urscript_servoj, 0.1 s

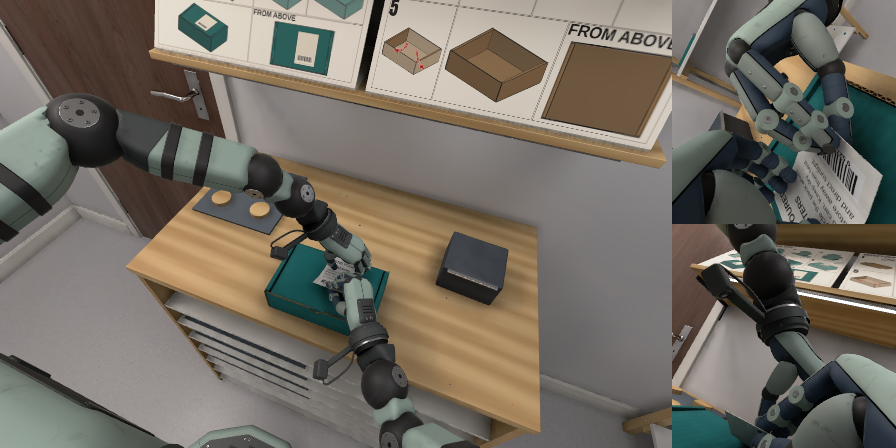R joints 56 65 64 119 -52 1 -102, 449 -132 102, 49 70 -52, 66 9 74, 0, tips 13 23 103, 18 33 102, 4 33 102, -9 36 47. L joints 101 -2 59 75 22 -15 -91, 500 -139 78, 12 0 -99, -2 100 0, 33, tips 13 -16 104, 17 -61 105, 4 -62 105, -10 -63 102. Torso joints 785. Base. Camera 139 -248 645, 62 23 -75, 37 -93 2
servoj([0.9857, 1.1392, 1.1156, 2.0835, -0.9000, 0.0182, -1.7878]) # right
rq_move(255) # right
set_thumb([0.013, 0.023, 0.103]) # right
set_index([0.018, 0.033, 0.102]) # right
set_middle([0.004, 0.033, 0.102]) # right
set_ring([-0.009, 0.036, 0.047]) # right
servoj([1.7651, -0.0274, 1.0217, 1.3134, 0.3879, -0.2702, -1.5842]) # left
rq_move(150) # left
set_thumb([0.013, -0.016, 0.104]) # left
set_index([0.017, -0.061, 0.105]) # left
set_middle([0.004, -0.062, 0.105]) # left
set_ring([-0.010, -0.063, 0.102]) # left
set_torso([0.785])
set_base([0.000, 0.000, 0.0000])

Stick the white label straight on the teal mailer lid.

servoj([0.9858, 1.1389, 1.1158, 2.0782, -0.8994, 0.0150, -1.7812]) # right
set_thumb([0.013, 0.028, 0.102]) # right
set_middle([0.004, 0.031, 0.101]) # right
set_ring([-0.009, 0.035, 0.048]) # right
servoj([1.7490, -0.0347, 1.0102, 1.2988, 0.3841, -0.2706, -1.5912]) # left
rq_move(151) # left
set_index([0.017, -0.063, 0.105]) # left
set_ring([-0.010, -0.062, 0.102]) # left
set_base([0.000, 0.000, -0.0002])
